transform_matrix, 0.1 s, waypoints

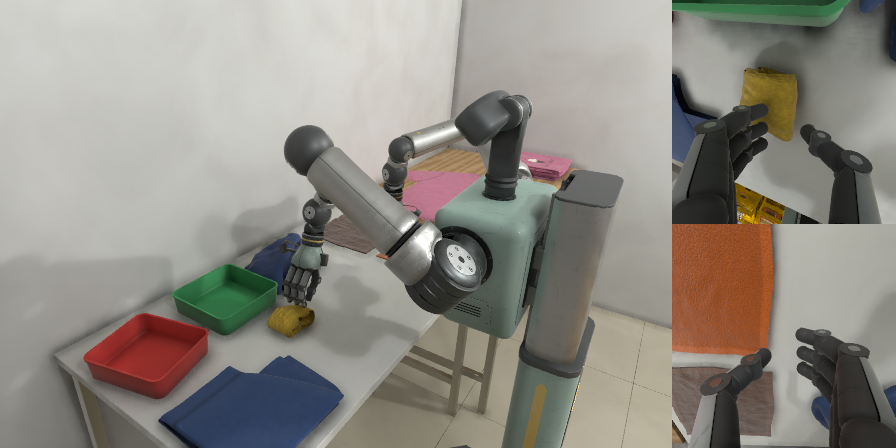R 442 -270 96, 1 0 -100, -9 100 -1, 29, tips 0 -24 145, 23 22 146, 0 22 146, -23 22 146. L 491 124 73, -2 31 -95, 4 -95 -32, 37, tips 0 28 145, 23 -26 147, 0 -26 146, -23 -26 147. Base. Camera -183 941 764, 52 -75 -41, -82 -57 0
right matrix: -0.996 -0.089 0.014 0.442 -0.089 0.996 -0.005 -0.270 -0.014 -0.006 -1.000 0.096; gripper: 0.029; thumb: 0.000 -0.024 0.145; index: 0.023 0.022 0.146; middle: 0.000 0.022 0.146; ring: -0.023 0.022 0.146
left matrix: 0.999 0.042 -0.016 0.491 0.045 -0.948 0.315 0.124 -0.003 -0.315 -0.949 0.073; gripper: 0.037; thumb: 0.000 0.028 0.145; index: 0.023 -0.026 0.147; middle: 0.000 -0.026 0.146; ring: -0.023 -0.026 0.147
base: 0.000 0.000 0.000

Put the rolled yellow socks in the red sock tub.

right index: 0.023 0.021 0.147; middle: 0.000 0.023 0.146; ring: -0.023 0.021 0.146
left matrix: 0.999 0.033 -0.016 0.490 0.036 -0.970 0.240 0.135 -0.007 -0.240 -0.971 0.083; gripper: 0.066; thumb: 0.000 0.045 0.145; index: 0.023 -0.043 0.147; middle: 0.000 -0.043 0.146; ring: -0.023 -0.043 0.147
